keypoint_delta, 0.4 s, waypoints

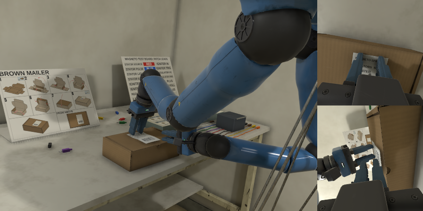R 61 358 1025, -69 15 71, 10 99 -11, 13. L -56 376 1111, -19 96 20, 72 0 70, 30. Base. Camera 467, 2 23 97, 100 -9 0

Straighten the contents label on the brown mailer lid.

R581467508501512499503512496 L500505500500500500500500500 B500500500
